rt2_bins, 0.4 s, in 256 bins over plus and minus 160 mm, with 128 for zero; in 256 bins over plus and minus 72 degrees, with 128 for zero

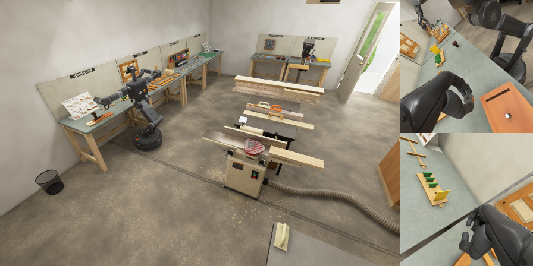R 340 -431 1066, 0 1 -100, 88 48 0, 6, tips 18 32 106, 18 62 108, 6 43 74, -10 40 66, -22 39 59. L 281 411 939, 1 0 -100, 8 100 0, 19, tips 15 -29 124, 24 -61 125, 6 -64 125, -10 -43 56, -22 -42 51. Base. Camera -2078 2027 2289, 35 -72 -59, -90 -43 -1

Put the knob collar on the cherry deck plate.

0 128 128 128 128 128 128 239 128 128 128 128 128 128 128 128 128 128 128 128 128 128 128 98 175 133 127 128 117 245 128 128 128 128 128 128 128 129 127 128 128 128 128 128 128 128 128 128
